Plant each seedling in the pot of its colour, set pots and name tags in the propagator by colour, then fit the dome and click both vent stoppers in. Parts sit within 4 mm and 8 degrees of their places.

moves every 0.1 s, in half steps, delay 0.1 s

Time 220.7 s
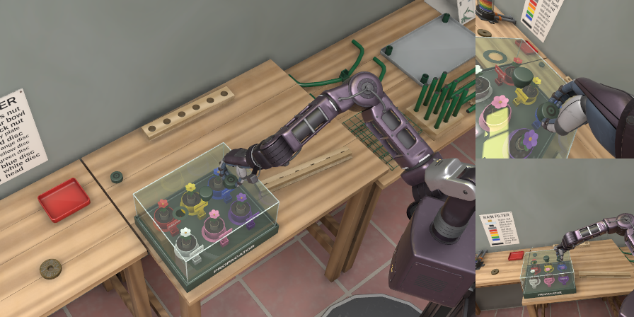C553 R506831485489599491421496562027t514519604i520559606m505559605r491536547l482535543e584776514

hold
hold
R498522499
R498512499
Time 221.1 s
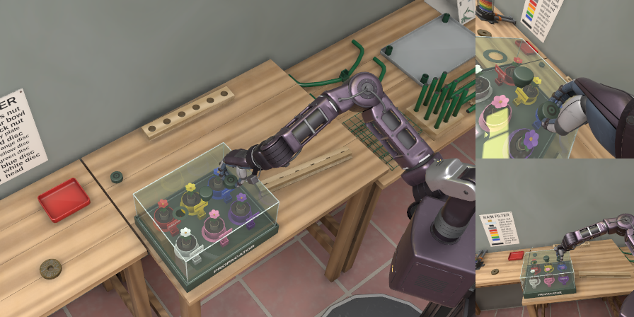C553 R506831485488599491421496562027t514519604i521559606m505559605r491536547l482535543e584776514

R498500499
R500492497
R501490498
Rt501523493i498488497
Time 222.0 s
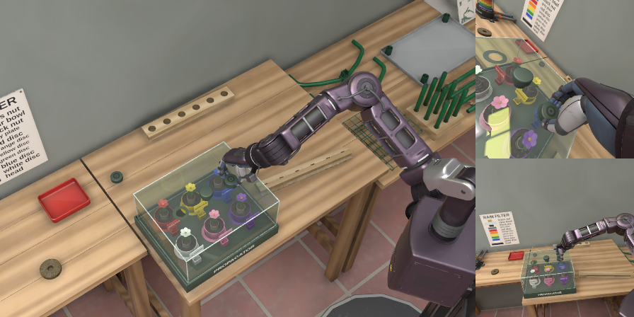C553 R506830485490599491421498562027t513519604i520559606m504558605r491536547l482535543e584775513

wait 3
Rt501512497i499494498m500495498
Rt500499500i500499500m500499500
Rt500498500i500502500m500502500
Rt500496500i500504500m500504500
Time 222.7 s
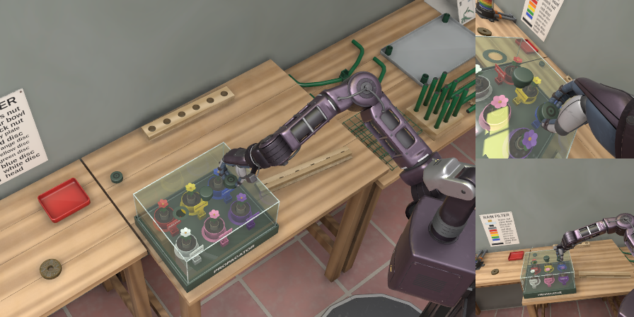C553 R506831486490599491421498562030t514517604i520560606m504559605r491536547l482535543e584776514

Rt500491500i500511500m500511500r500500501l500500501
Rt499491500m501511500r500499504l501498503
Rt499495500i500506500m501507500r500499503l500499503
Rm501502500r500499505l501498504
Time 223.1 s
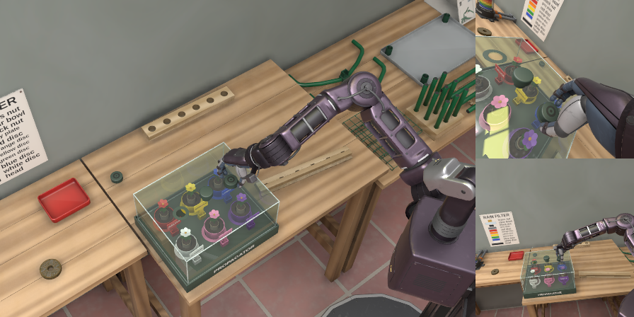C553 R506831486490599491421498562048t513509605i520570606m505569605r491535549l482534545e584776514

R501490498t500501500i500499500r500500503l500499503
R503474500t500501500r500501503l501499503
R504460501r500500502
R504452501e514478495
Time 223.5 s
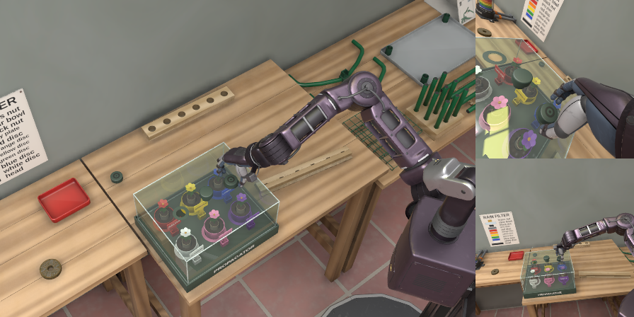C553 R506828486490599491421498562048t513509604i520569606m505570605r491535553l482533549e585774514

R491454505l500500501e507482491
R469462514r500499501
R457472520
R457482520
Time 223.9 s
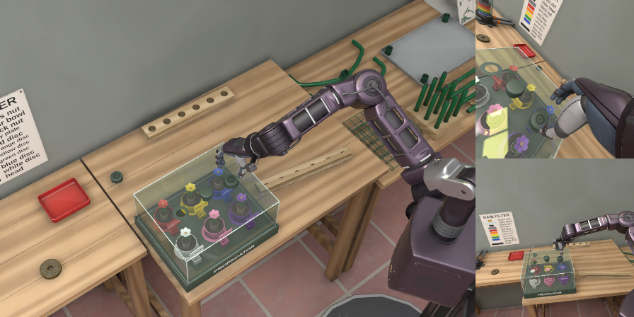C553 R503820488490599491421498562048t513509604i520569606m505570605r492534555l482533550e584773511

R470490512
hold
R496498499
hold
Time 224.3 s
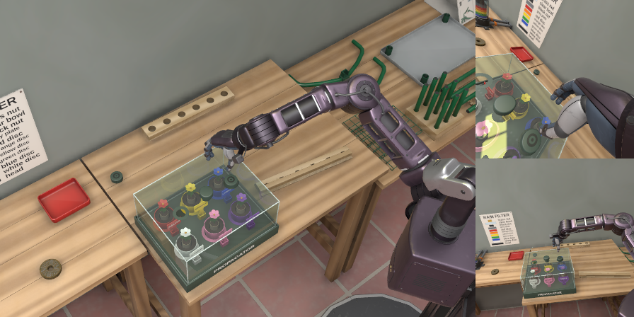C553 R497818491491599491421498562048t513509604i520569606m505570605r492534555l482533550e582774510

hold
B501501500
B506503500
B517508499
B530514499
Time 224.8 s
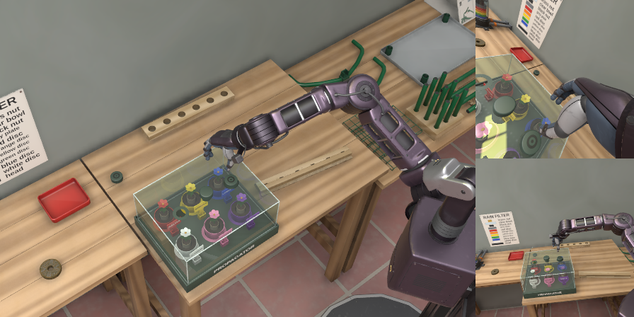C553 R496818490490599491421498562048t513509604i520569606m505570605r492534555l482533550e579774509

B542519499
B551523499
R496502499500500500500 B557526499
B560527498
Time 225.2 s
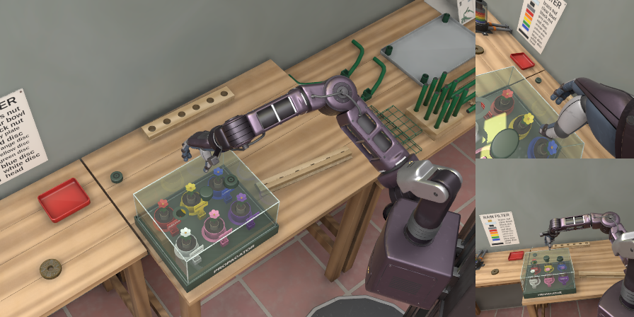C553 R477818489490599491421498562048t513509604i520569606m505570605r492534555l482533550e558774507

B559527498
B554525498
B547522499
B539518499
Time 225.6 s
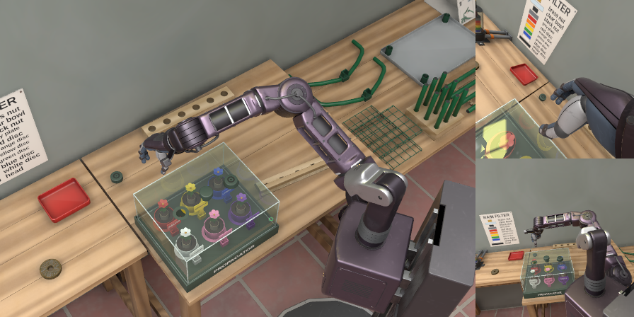C553 R450819487490599491422498562048t513509604i520569606m505570605r492534555l482533550e533774505

B528512500
B515507500
hold
hold
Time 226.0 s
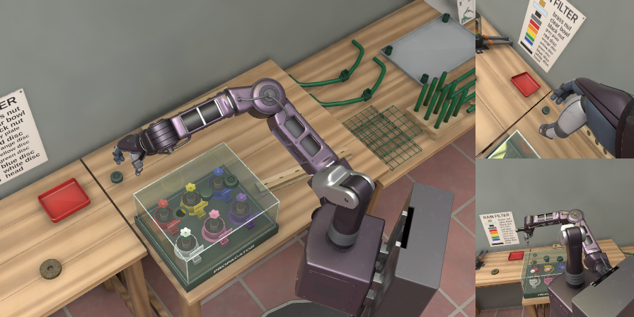C553 R439819486490599491422498562048t513509604i520569606m505570605r492534555l482533550e525774505

hold
hold
hold
hold
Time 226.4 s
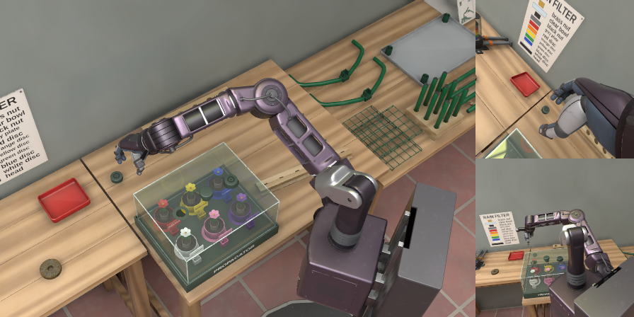C553 R440818486490599491422498562048t513509604i520569606m505570605r492534555l482533550e525774504

hold
R502498497
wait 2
R494514511
R485534526
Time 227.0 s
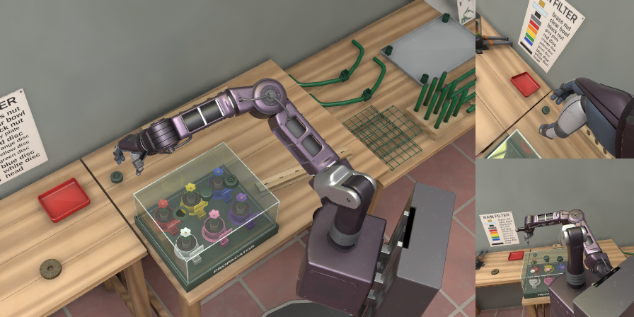C553 R440818486490599491422498562048t513509604i520569606m505570605r492534555l482533550e525774505

R469562550
R460584565500500497500
R453600577
R451606583
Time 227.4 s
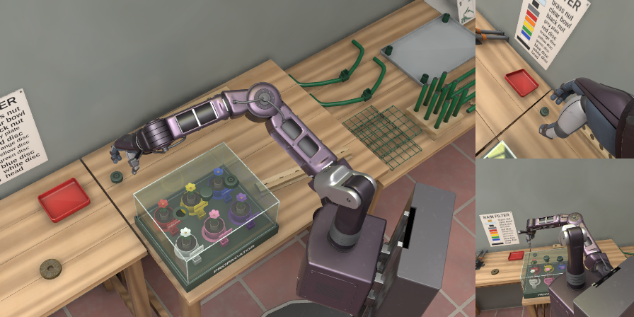C553 R434831496491599491422499562048t513509604i520569606m505570605r492534555l482533550e520785507

R452604582500498500500
R457594575500498500500
R468576554
R480556533500500500500
